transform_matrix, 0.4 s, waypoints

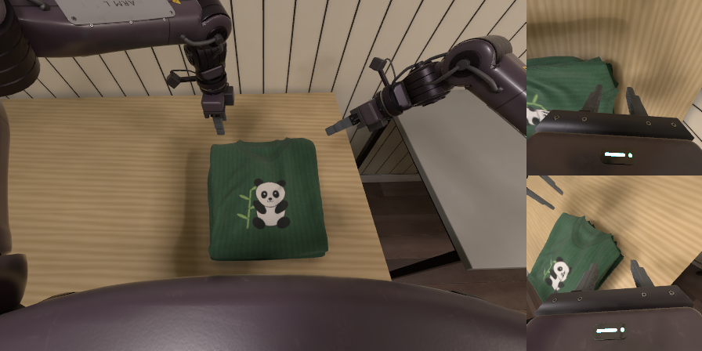R 549 -200 169, 20 60 -77, 68 -65 -33, 59. L 580 116 151, 0 1 -100, 100 0 0, 44. Base. Head 0 58. Camera 126 -2 606, 53 0 -85, 0 -100 0
right matrix: 0.704 0.681 0.204 0.549 0.457 -0.653 0.604 -0.200 0.544 -0.331 -0.771 0.169; gripper: 0.059
left matrix: -0.002 1.000 0.003 0.580 1.000 0.002 0.005 0.116 0.005 0.004 -1.000 0.151; gripper: 0.044
base: 0.000 0.000 0.000
head: -0.003 1.012

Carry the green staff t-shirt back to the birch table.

right matrix: 0.482 0.865 0.137 0.562 0.775 -0.494 0.394 -0.177 0.409 -0.084 -0.909 0.169; gripper: 0.050
left matrix: -0.002 1.000 0.003 0.574 1.000 0.002 0.005 0.120 0.005 0.003 -1.000 0.143
head: -0.005 1.011
